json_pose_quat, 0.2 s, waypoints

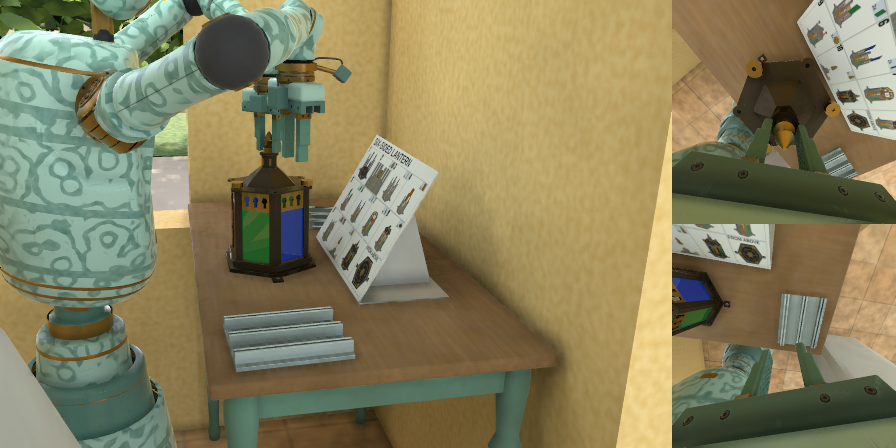R 359 -280 1102, -1 -1 -100, 20 -98 0, 34. L 418 54 1050, 0 0 -100, 56 -83 0, 33. Base. Camera -42 -1388 1336, 38 88 -29, 92 -39 2
{"right": {"position": [0.359, -0.280, 1.102], "rotation": [0.003, 0.995, 0.102, -0.003], "gripper": 0.034}, "left": {"position": [0.418, 0.054, 1.050], "rotation": [0.002, 0.957, 0.290, 0.000], "gripper": 0.033}, "base": [0.000, 0.000, 0.000]}

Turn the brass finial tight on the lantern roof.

{"right": {"position": [0.359, -0.280, 1.101], "rotation": [0.003, 0.995, 0.098, -0.003]}, "left": {"rotation": [0.004, 0.952, 0.306, 0.000]}}
